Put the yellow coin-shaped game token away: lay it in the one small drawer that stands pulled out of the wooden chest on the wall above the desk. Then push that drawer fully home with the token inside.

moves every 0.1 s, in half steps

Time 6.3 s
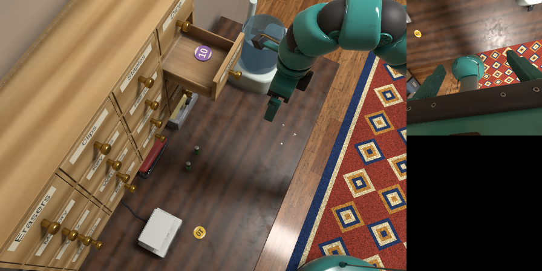C567 R547684349500600500546500589110e600627336

R501500497
R492508496501496502500
R480522504502492506500
R463540510505484509500e477530495
R444556510507478515497
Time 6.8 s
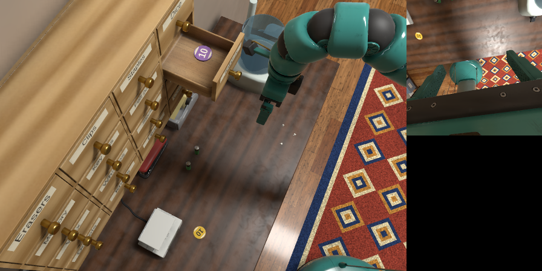C567 R540690349496600502538500592107e597630335

R437560502506476517500
R448550496505480515500
R455544492505484515500
R456540489506486517492
R465534488505488515500
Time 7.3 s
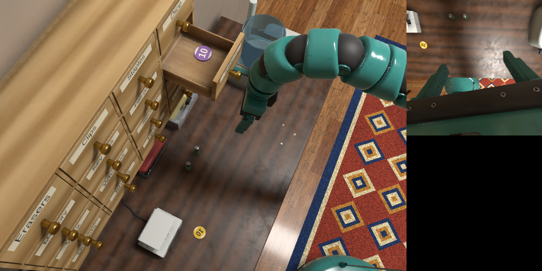C567 R527702348483598504523500597099e592638332

R473528488504492513500
R479526488504496513500e466632435
R479530488502496514500e465618432
R481542487502498512500e469600432
R485550486502498512492e475582443
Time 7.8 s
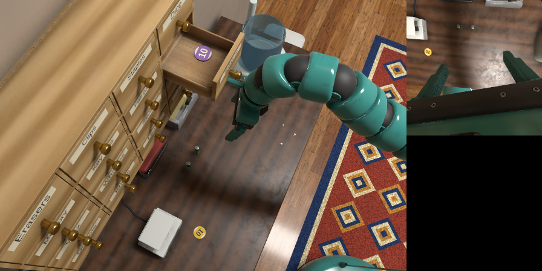C567 R521708345473596505518500598099e588658322

R479546482502494514500e479568442
R473538475503494516500e479560437
R470542468504494518500e482558432
R471544463504494520491e484560425
R469550451503496522500e485568410
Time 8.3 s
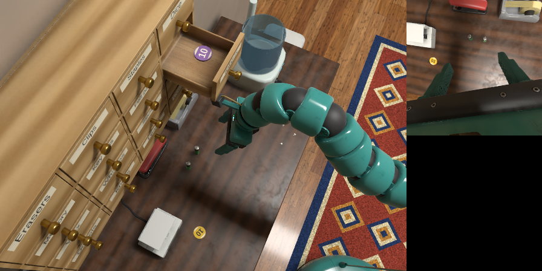C567 R513718337458591505512501599082e583675305

R468556441504496526491e488580399
R471564432504498526500e497588394
R476566421504500526492
R479564416504500526500
R485564415506500523493
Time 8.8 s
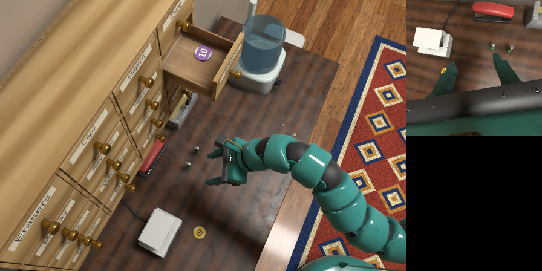C567 R506735318439579506510501599058e584696279

R487564416504500520500e529574415
R489564415502500518500e533568426
R490564417503498516500e535562434
R493570414500498513500e534554438
R493570420501496510500
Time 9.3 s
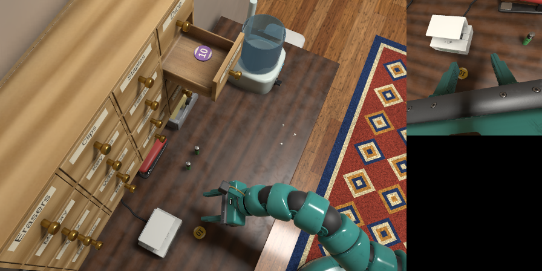C567 R504750298429571506509500600058e593712260

R493574427501496508500
R492570437500496506500
R491562453499496504500
R490550470499496504500
R491538484499498504500
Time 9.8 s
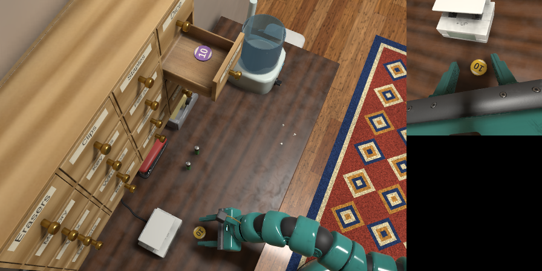C567 R501768283426567504506500600058e598722254

R496520495
R501508496
hold
R501500502
hold
hold
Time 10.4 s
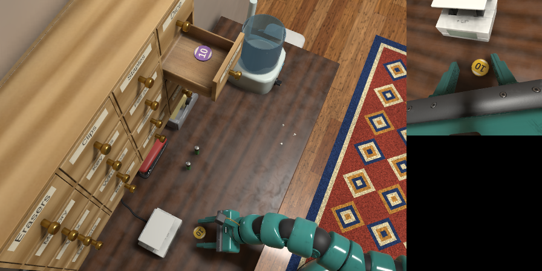C567 R500770282425567504505500600058e598723255

hold
R503500501
R503500503
hold
R503502501
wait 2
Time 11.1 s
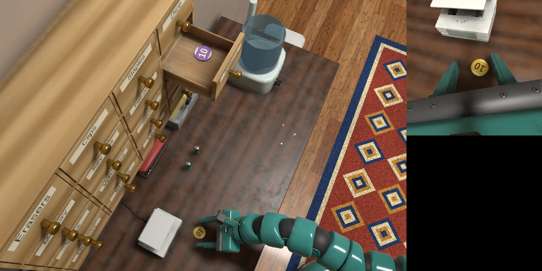C567 R500770282425567504505500600058e598723255

R497512505
R493526511
R495530510
R497526503
R502520499
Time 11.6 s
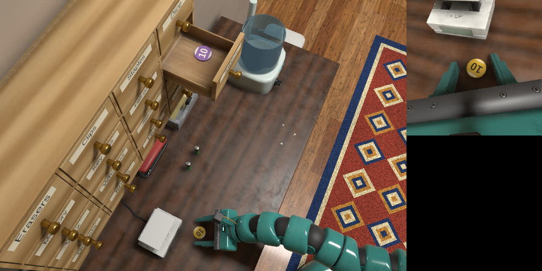C567 R499775284426567504505500600058e597725258

R503512501
R503506501
R501504502
hold
R501504502500500500460
R501504502500500500460
R501502502500500500460
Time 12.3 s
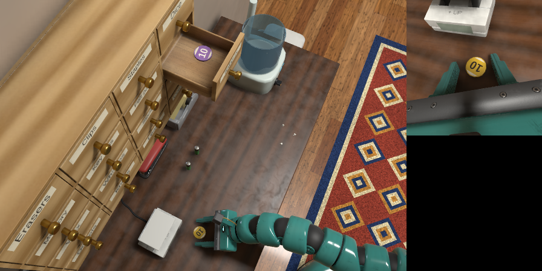C567 R499777284425566504505500600058e597726259

hold
R501502502500500500460
R503502501500500500490
R502502499501500502490
R502502499501500502490
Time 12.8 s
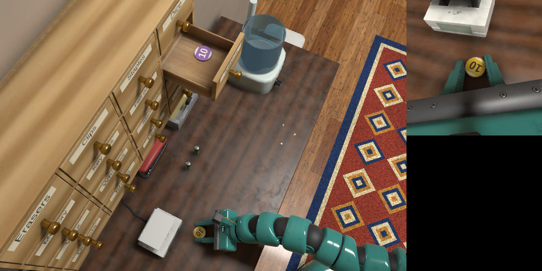C567 R499777284425566504505500600036e597726259

hold
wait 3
R503500501
R503488501e497480499
R503470501e497462499
R500454500e497452499
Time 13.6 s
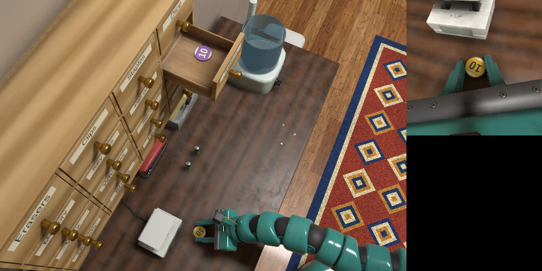C567 R499774284425566504505500600036e597723259

R502446499e497450497
R503450501e497452497
R503456501e497456499
R501462502e498460501
R501462502e498460501
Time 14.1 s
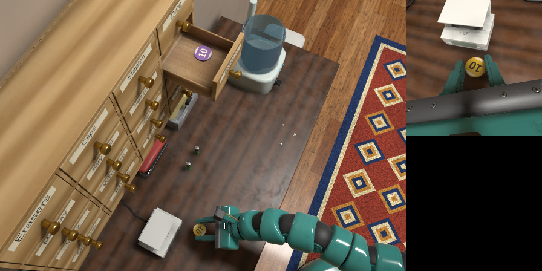C567 R499761284425566504505499600036e597711258

R503462501e498460501
R503460501e500458500
R503462501e498458501
R502470499e499462503
Re499476504
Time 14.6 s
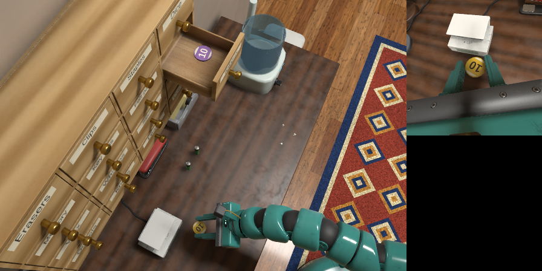C567 R499752284425566504505500600036e597701258

R503496501
hold
hold
hold
hold
R499480504
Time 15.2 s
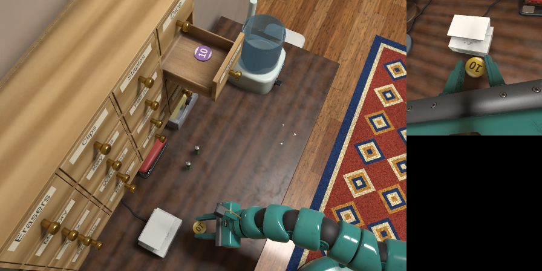C567 R499751284425566504505500600036e597700259

R497456509497502499500
R492428515
R489408518499502498500
R486396521
R487392523499502498500
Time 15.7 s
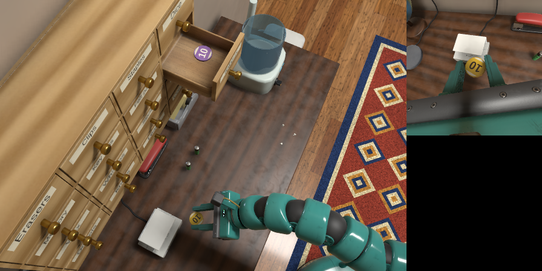C567 R496735287426567505507500600036e593691258

R488392521499502498500
R487388523
R487390523501502497500
R487390525
R487388523499502498500
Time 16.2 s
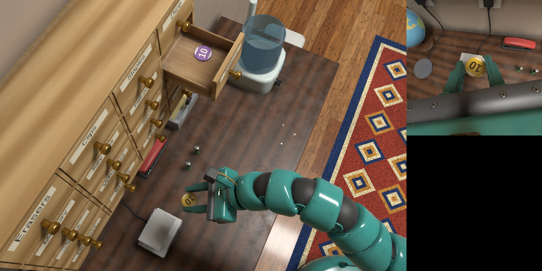C567 R492703294427568506509500600036e585675261

R489390523
R488390521
R489388523
R489386525
R491390524
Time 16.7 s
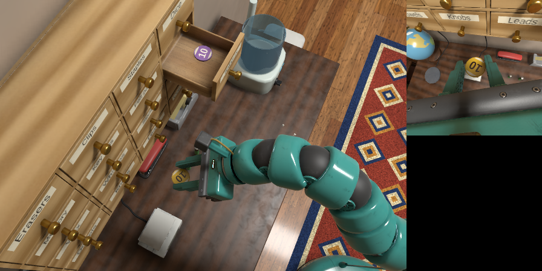C567 R489676299427568507509500600036e576658268

R493388523500502500500
R495390525
R497390528499502498500
R500390534499504498500
R507392542499506498500
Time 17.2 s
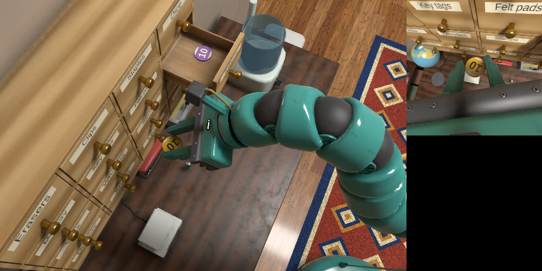C567 R486644306428569509512499599036e569637281

R514398550499510496500e500402582
R527412563498514492500e511402591
R538428578496520489500e524402598
R549454593493524485500e530412604
R558478599492528484500e537420601
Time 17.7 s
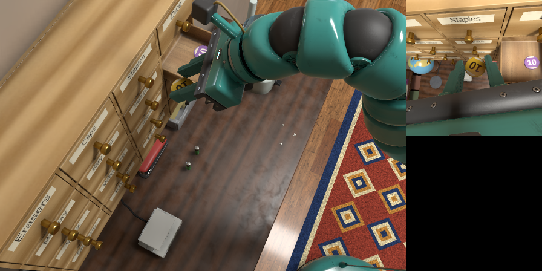C567 R493623324437575518527500596036e573613304

R558498593492526482500e535434587
R554510581492524484500e532448572
R541510562494518487500e524458555
R528512541497512490500e520464536
R515506520498506494500
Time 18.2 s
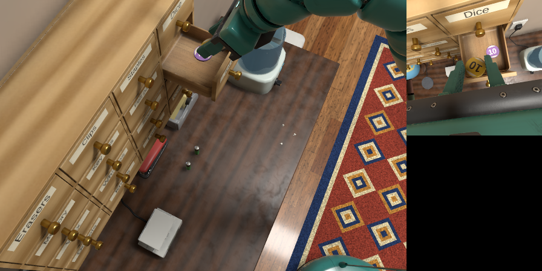C567 R503624342451584524544500590036e581600320

hold
hold
R502498499501500502500
hold
R501508502499500498500
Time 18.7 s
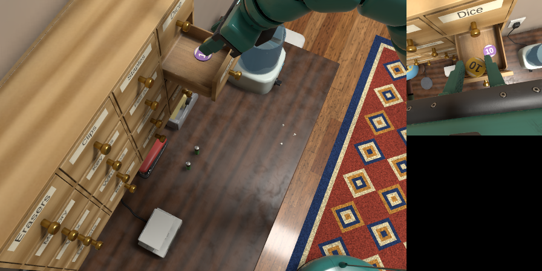C567 R504625344452584524546500589036e582600321

R493524504496500493500
R486544509495500491500
R482562510495500491500
R486574509498500492500
R489570506
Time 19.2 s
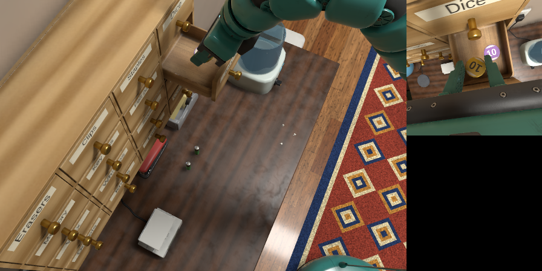C567 R500637346459589521546500589036e577602322

R495558504500500500500
R501544504
R503530501
R500520500
R501512502500500500510
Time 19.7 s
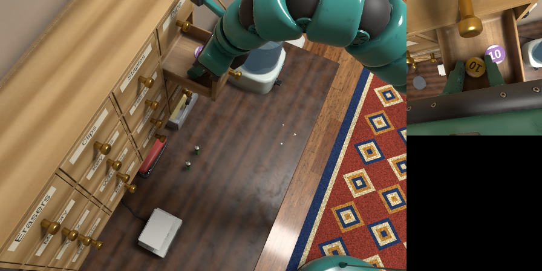C567 R499648347459589521546500589036e577608322

R503506501500500500509
hold
hold
hold
hold
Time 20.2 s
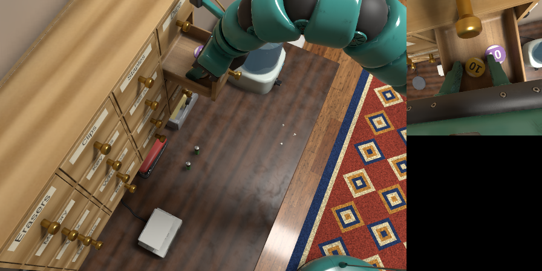C567 R499648347459589521546500589045e577608322

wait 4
R504502499
hold
R504500499
hold
hold
hold
R508480498
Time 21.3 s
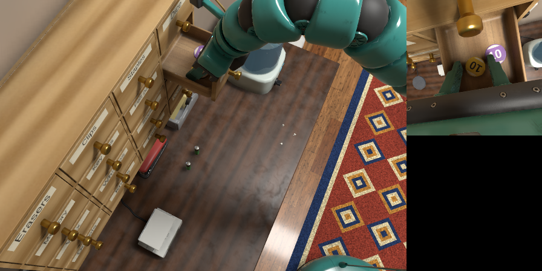C567 R499648347459589521546500589045e577608322

R511454496501498502500
R519428494504498505500
R527422491505500509500
R524442490506500513500e527488498
R520470491506498513500e528504495
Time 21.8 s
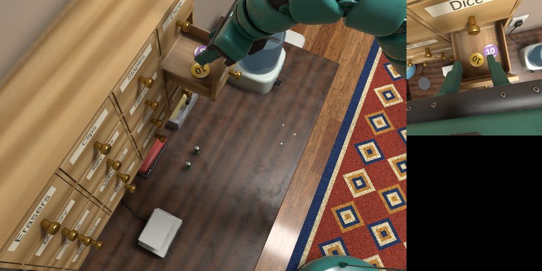C567 R503632345452584524545500589045e581604321

R522486495506500511500e527514491
R516482492506498513500e516528478
R518480492507498515500e498544461
R520486489506498513500e476558434
R525504492505500509500e466558421
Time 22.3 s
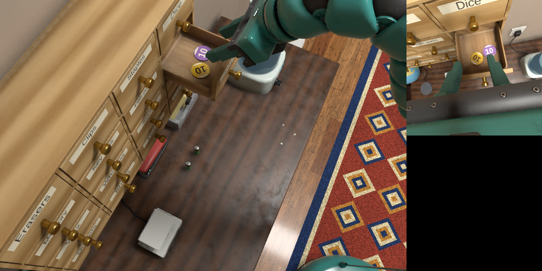C567 R507627343443577527543500590045e584614312

R527516491504500505500e471548423
R529516491504502505500e480534433
R529510493504502507500e486526437
R529508491504500507500e490520442
R527512491506500506500e490518444
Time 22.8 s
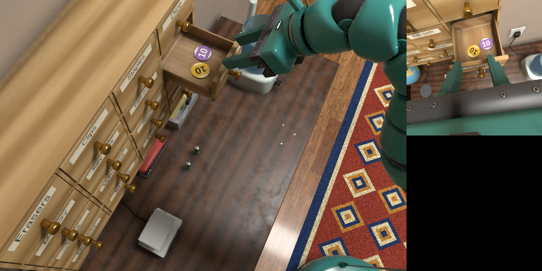C567 R514629341437572529543501590045e580623294

R530532490506502506500e487532435
R534554489504504507500e484552432
R521556493506504506500e486556452
R503544501506504506500e494550475
R484526509e495530504
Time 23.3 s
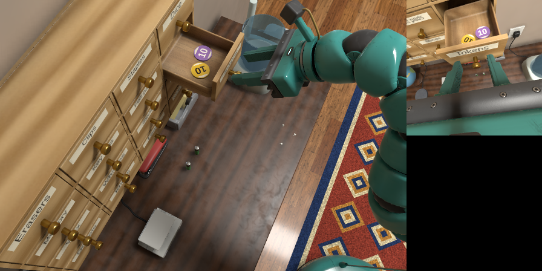C567 R519639340433566534545500589045e578635281

R475512514e495514523
R470504518
R467502521
R454498528501500502500
R441498532
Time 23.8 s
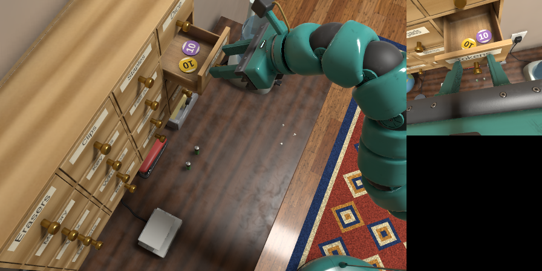C567 R509641344433566535546500589045e576637290

R438498535
R440498534
R452500528
R464500520
R477500514
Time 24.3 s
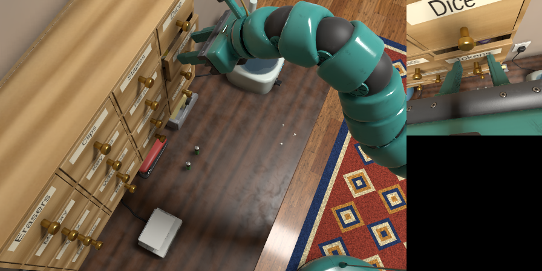C567 R494641352433566535546499589045e575633307

R488498508
R493498504
R497500503
R499500503
R499500503
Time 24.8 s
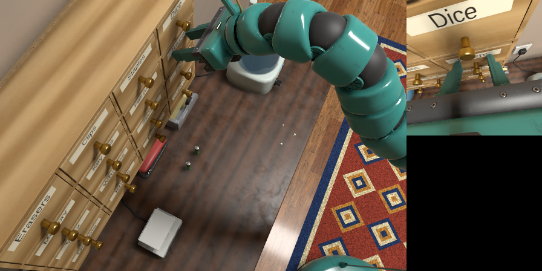C567 R491641354433566535546500589045e574632310

R499500503
R499500503
hold
hold
R516498492
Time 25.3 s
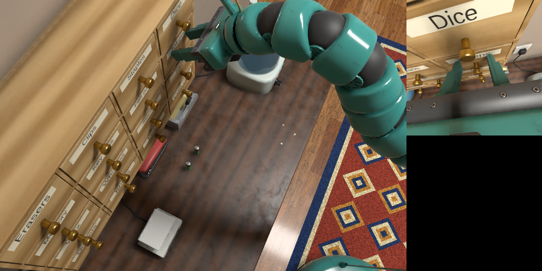C567 R491641354433566535546500589045e574632311

R538496481501500502533
R563494469
R575490461500500500535
R574494461
R565498468
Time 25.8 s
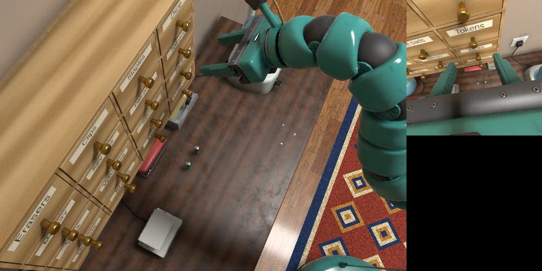C567 R507639345432565534545500589077e576635294

R551500477
R538500481
R522500491
R510500497
R504500501
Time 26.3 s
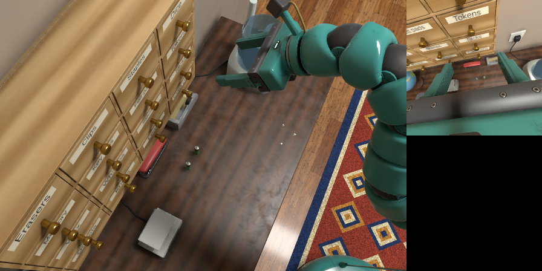C567 R514638342432565534545500589080e577635286

hold
hold
hold
hold
hold
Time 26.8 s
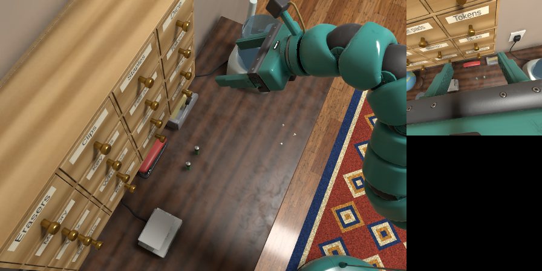C567 R514638342433565534545500589080e577635286

hold
hold
hold
hold
hold
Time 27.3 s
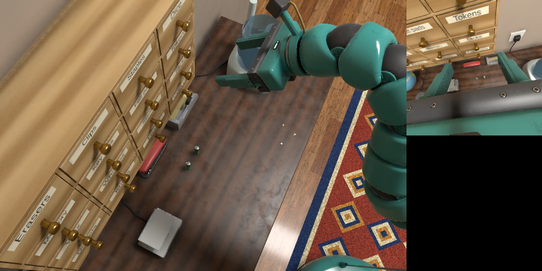C567 R514638342433565534545500589080e577635286

done
